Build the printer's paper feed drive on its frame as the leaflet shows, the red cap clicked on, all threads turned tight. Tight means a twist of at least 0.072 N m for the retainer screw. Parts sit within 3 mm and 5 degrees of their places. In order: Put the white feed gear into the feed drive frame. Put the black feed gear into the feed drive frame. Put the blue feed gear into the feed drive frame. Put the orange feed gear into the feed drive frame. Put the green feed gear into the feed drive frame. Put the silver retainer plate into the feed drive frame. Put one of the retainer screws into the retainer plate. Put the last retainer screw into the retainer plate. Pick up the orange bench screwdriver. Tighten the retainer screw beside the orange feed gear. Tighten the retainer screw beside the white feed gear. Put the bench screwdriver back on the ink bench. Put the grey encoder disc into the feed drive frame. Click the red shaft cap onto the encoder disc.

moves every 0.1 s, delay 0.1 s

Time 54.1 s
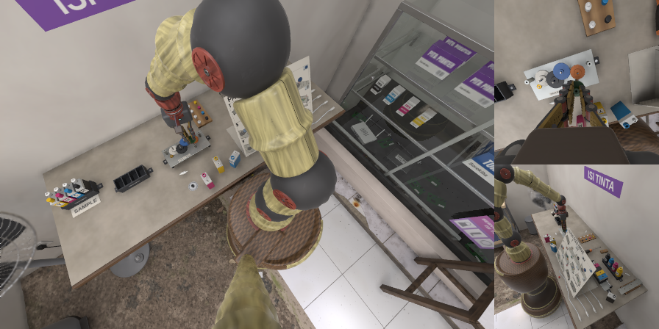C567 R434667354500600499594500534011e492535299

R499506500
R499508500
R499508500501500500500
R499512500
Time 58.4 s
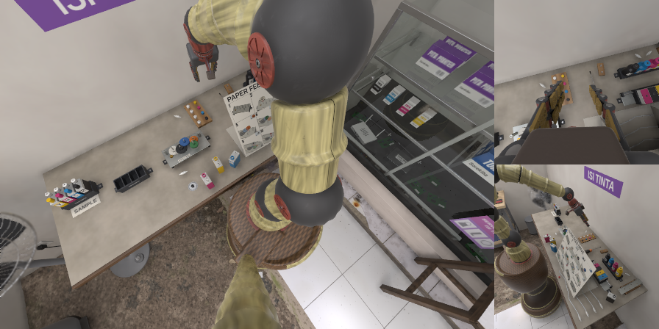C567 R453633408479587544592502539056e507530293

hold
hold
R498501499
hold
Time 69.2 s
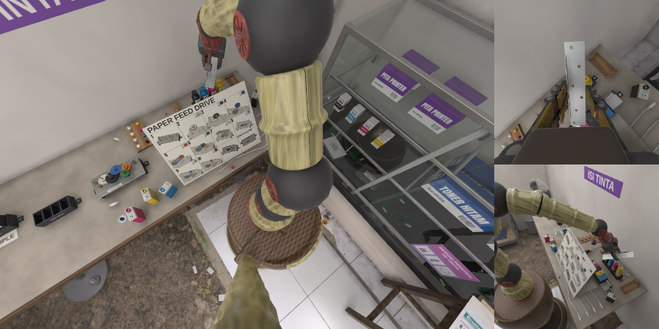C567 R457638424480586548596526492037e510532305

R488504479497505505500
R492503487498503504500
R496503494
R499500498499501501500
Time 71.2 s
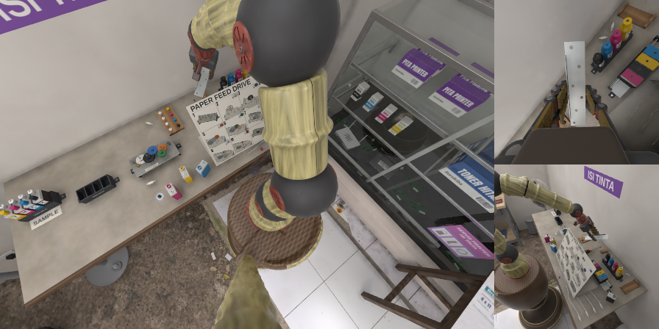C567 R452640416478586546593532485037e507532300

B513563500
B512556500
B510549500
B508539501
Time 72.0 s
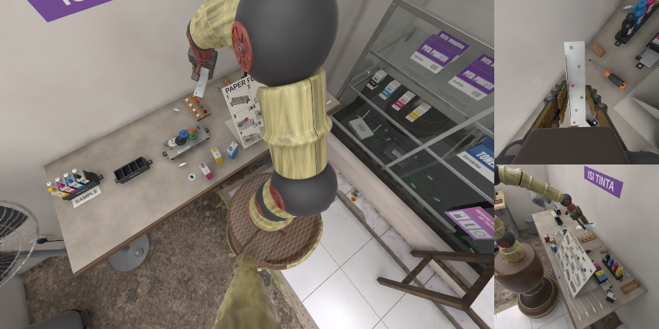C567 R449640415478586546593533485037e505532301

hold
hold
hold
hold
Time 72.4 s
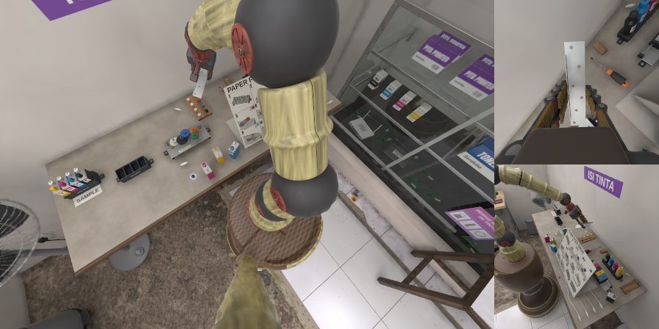C567 R448640414477586546593533485037e505532300

hold
hold
R493497492499503502500
R487493482498505504500
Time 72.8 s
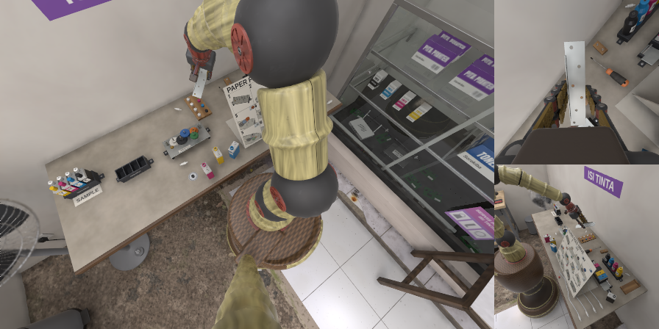C567 R448640414478586546593533485037e505532300

R480492470496508506500
R475496461494510508500
R469499453492511510500
R467503449491512510500
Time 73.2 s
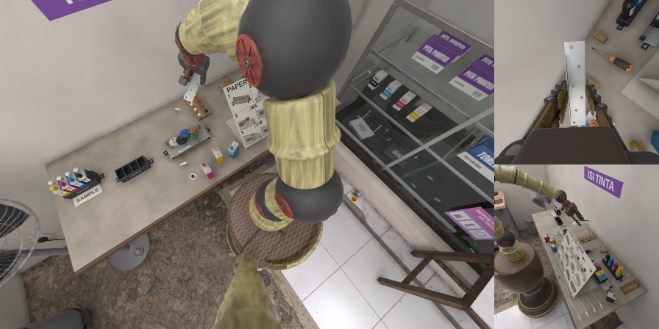C567 R441637402475586544587540471037e507531292

R469512451488514506500
R473524456484515501500
R476535465482515496500
R480541471481515493500
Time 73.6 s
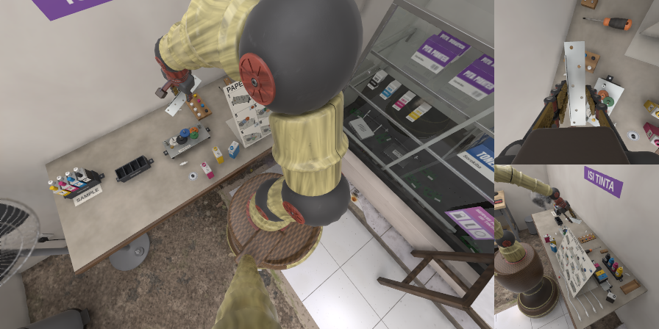C567 R430643383478591534576538447037e502531293

R483542474481515492500
R485539474482515493500
R487535476484514494500
R489531479487511494500
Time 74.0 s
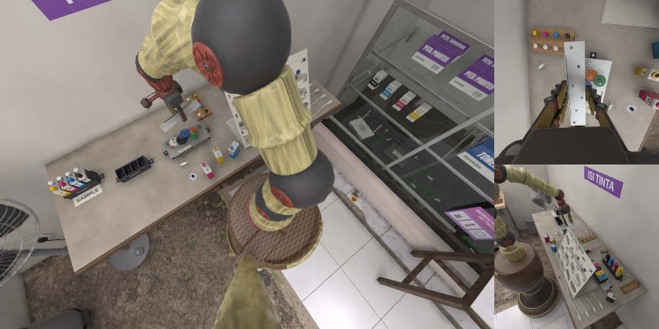C567 R424657373492599515567517427037e492535301

R492528486490508496500
R494526491493505497500
R496521495497503499500
R498515498
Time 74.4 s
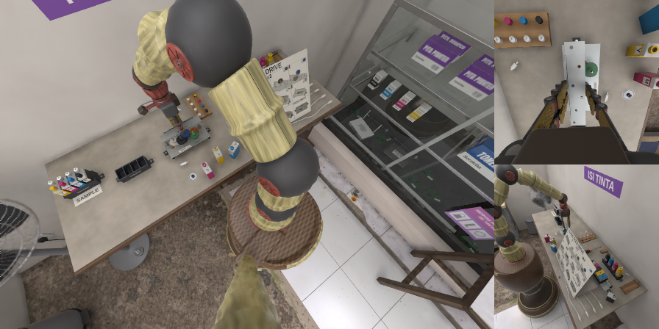C567 R421670366500600500557500418037e481541310

R499507499500500500500
hold
hold
hold
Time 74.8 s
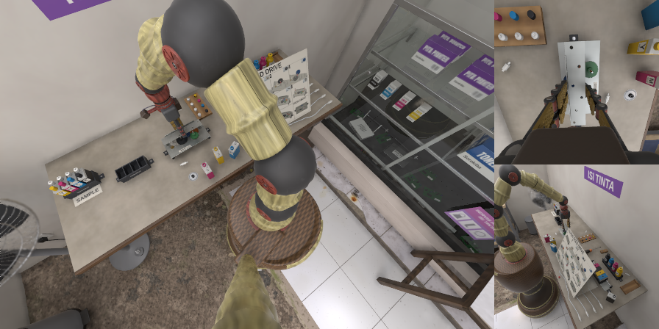C567 R421673366500600500557500418037e481542310

hold
hold
R497502501
R496503501
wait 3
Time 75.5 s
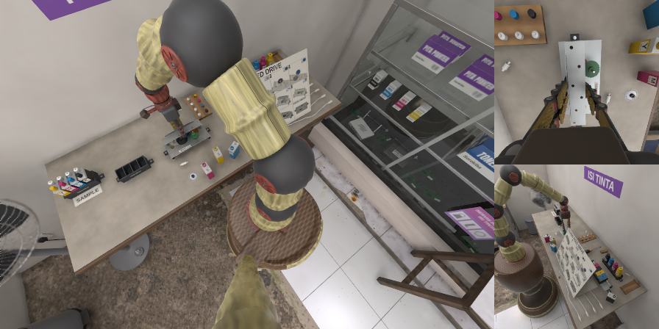C567 R421674366500600500557500418037e480542311

R499503500
R499505500499500500500
R499506500
R498505500499500500500
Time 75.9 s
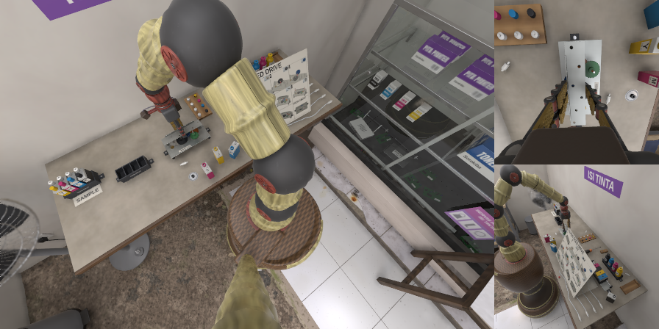C567 R421675366500600499557499418037e480543312

R499505499
R499505499
R499505500
R498505500
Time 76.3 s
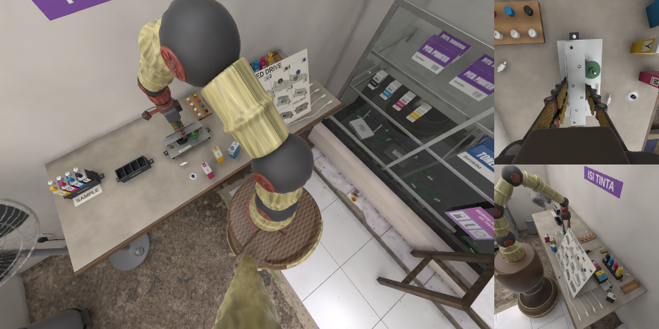C567 R421677366500600498557499418037e479543312

hold
hold
hold
R499501500500500499511
hold
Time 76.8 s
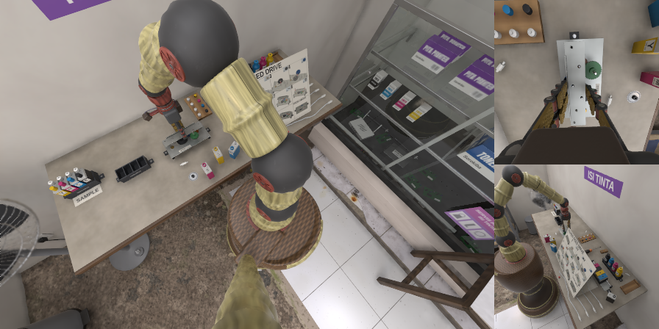C567 R421678366500600498557499418037e479544313

hold
hold
R499501500500500500500
hold
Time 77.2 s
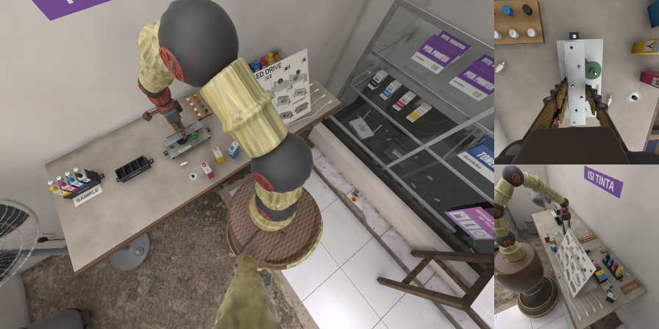C567 R421678366500600498557498418042e478544313

hold
R498501499
hold
R498501500
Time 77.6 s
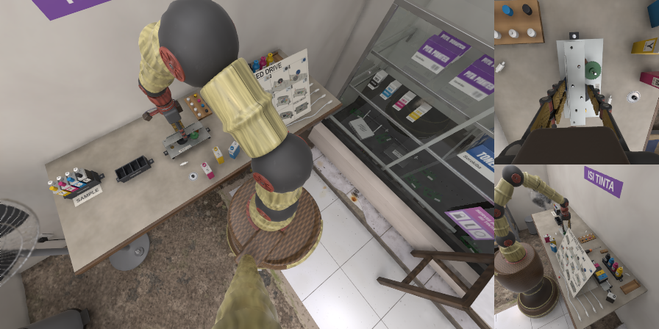C567 R421678366500600498557499418048e478544313

hold
R499499500500500500469
R499490500
R499479503501499501500
R501470514505498504500
R505469526510497507500
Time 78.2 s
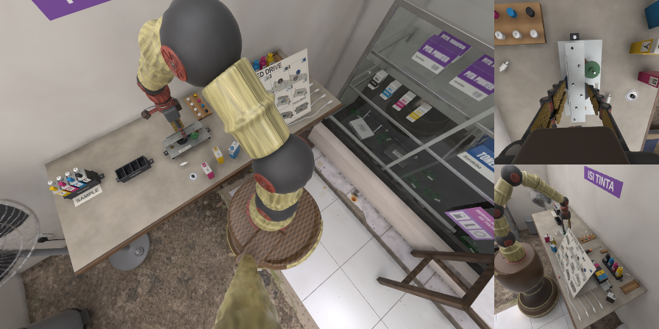C567 R421672367499600499558500418042e483541310

R508475539515497510500
R510485546519496511500
R511494551521496511500
R512499553521496510500
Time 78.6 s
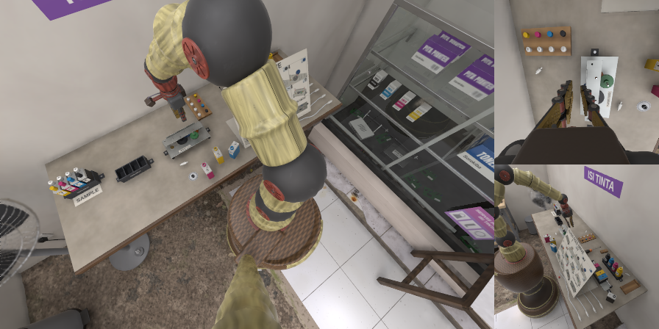C567 R424663384484596521560526424017e492537306

R513501558519496507500
R515501562517496504500
R518501564513495500500
R522501562509496496500
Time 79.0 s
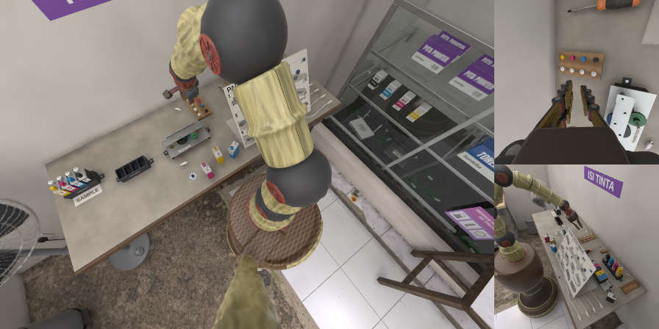C567 R430662408473587542560549437017e494540312

R529501559507496493500
R535501555506497492500
R541501552503497491500
R541503549498497490500
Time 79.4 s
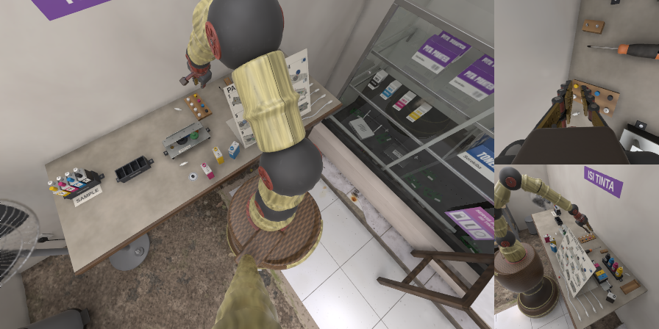C567 R443662431477585547568549445017e495543323

R538510543491496489500
R532519536484495489500
R528527531481494489500
R525530528480494490500
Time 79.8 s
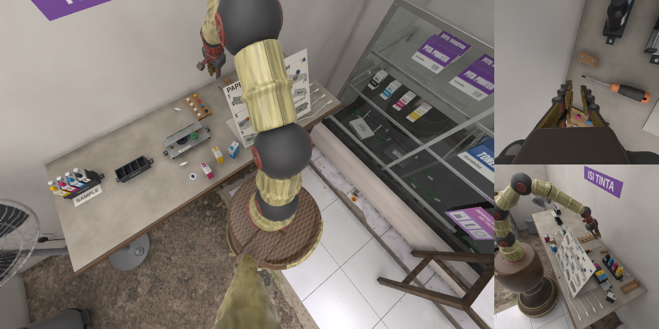C567 R458667448487594532578529444017e495553342

R522529524482494492500
R520526520484495493500
R516523515488496494500
R512520511491497496500
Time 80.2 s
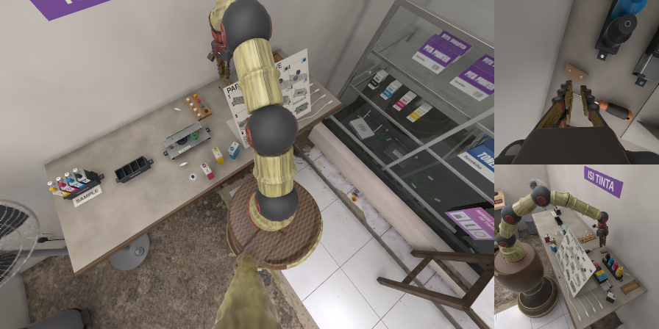C567 R468678457497600506584506447017e494570361

R507516506495498497500
R503513502
R500507499
hold
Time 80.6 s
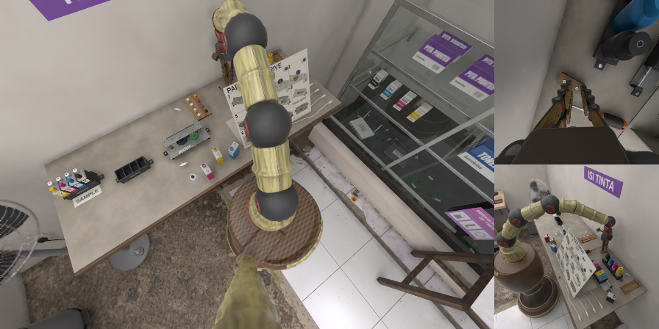C567 R470685460500600499586499449017e493576365

hold
hold
hold
hold
hold
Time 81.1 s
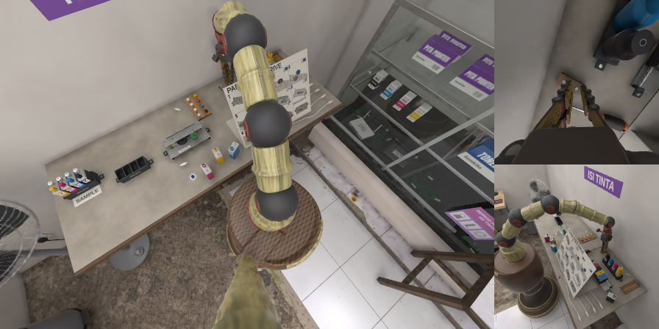C567 R470685460500600500586500449017e493576366

R500499498
hold
R500499498
R500499498
hold
R500500499
R500507499
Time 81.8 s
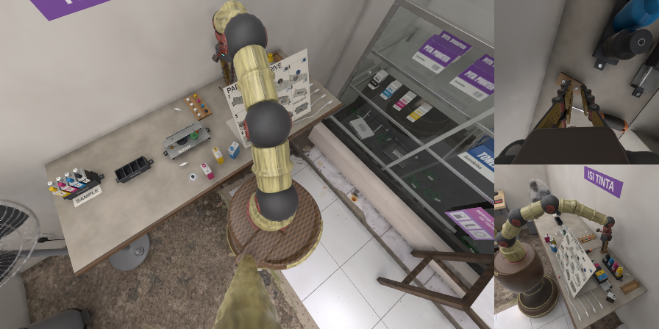C567 R470685460500600500586500449017e494576365

R500513500
R500515499
R500510500
hold
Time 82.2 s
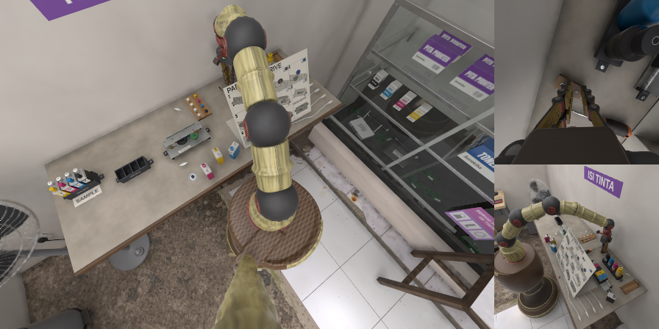C567 R470690460500600500586500449017e493578367

hold
hold
R499501498500500500483
hold
hold
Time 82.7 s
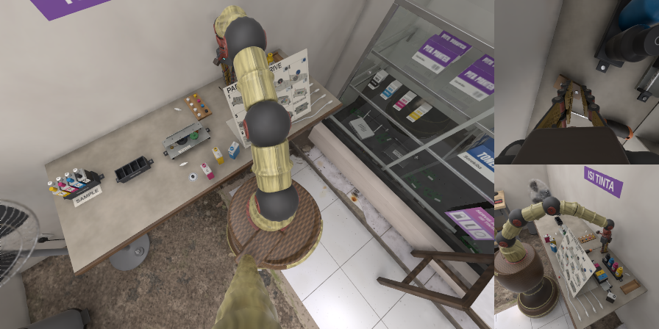C567 R470690460500600500586500448016e493578367

hold
hold
R500500499
hold
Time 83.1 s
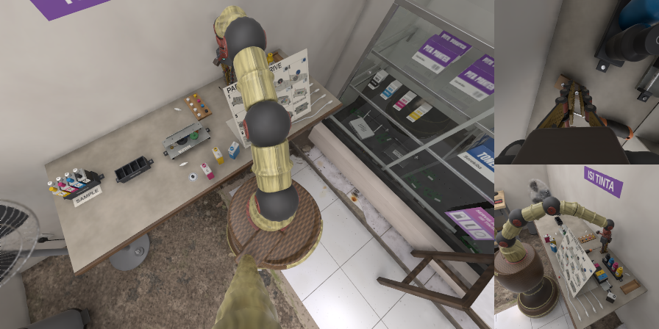C567 R470690460500600500586500449008e493578367

hold
hold
hold
R498491497502499500500
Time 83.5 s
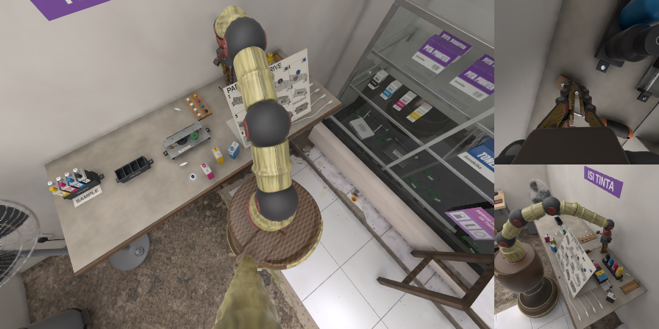C567 R470690460500600500586500449007e493578367

R496481494504497500500
R490473487509493501500
R486474479514488502500
R482472473518485502500
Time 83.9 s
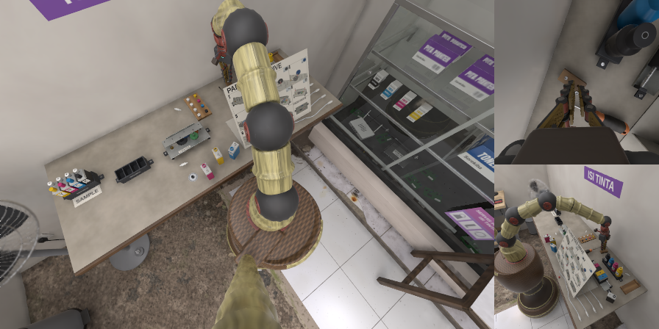C567 R467682456498599512590507457007e494566356

R480469471519483502500
R479469471520483502500
R478471471520482502500
R475477468519481501500
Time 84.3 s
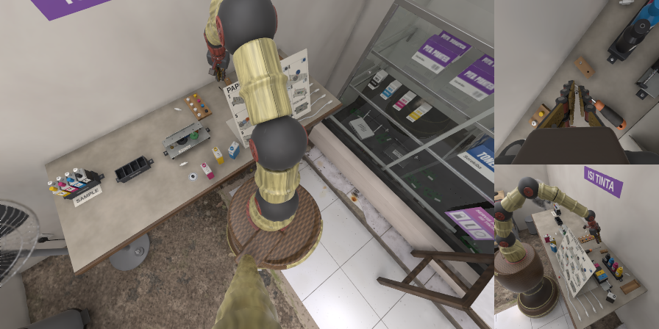C567 R459670445489592538597519484007e495549335

R472483463516480500500
R467492455511478497500
R463497450507475493500
R460501446504474491500
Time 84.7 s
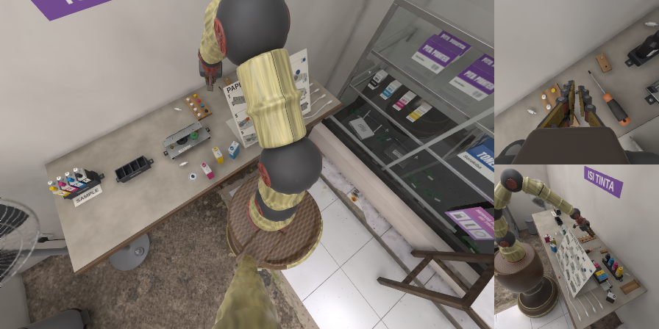C567 R447665428478584549597515518007e496542319

R459502445502474490500
R459502445502473490500
R459501445502472490500
R459502444502472490500
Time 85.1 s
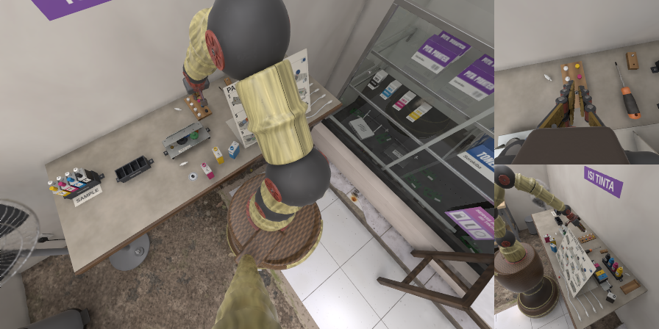C567 R432665406472585544584500554007e495539309

R459501444502472490500
R460502445499472488500
R462502447495472486500
R465502452492473485500
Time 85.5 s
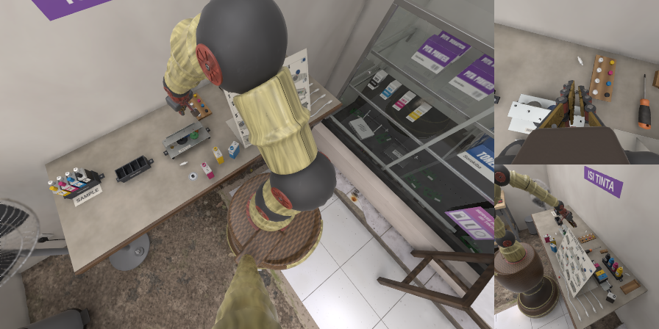C567 R418665384471590533556488582007e492537304

R469502457489475484500
R472502460488477484500
R473502462489479484500
R475503465490481485500
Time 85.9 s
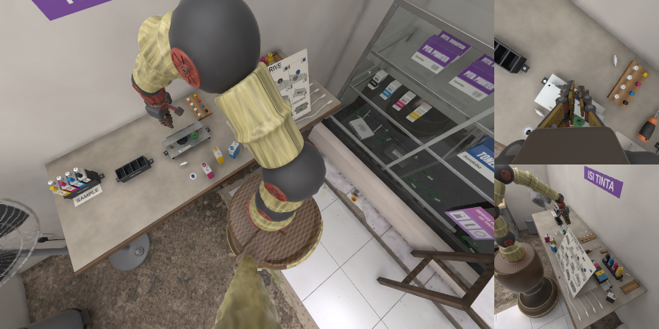C567 R407665367484598513524491597007e483539305

R478504469491483487500
R483509476492486489500
R488513483494489492500
R493515491496494495500
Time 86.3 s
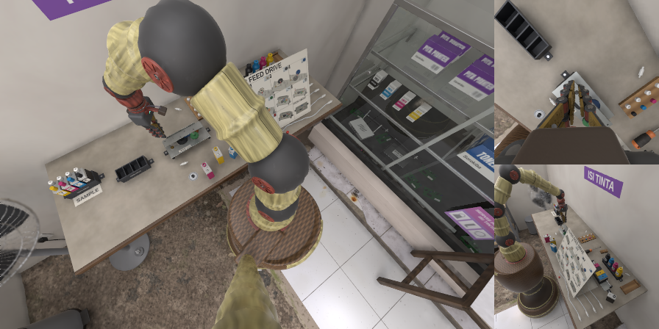C567 R401668356499600502502498600007e472543307

R496513497
R498509499
hold
hold
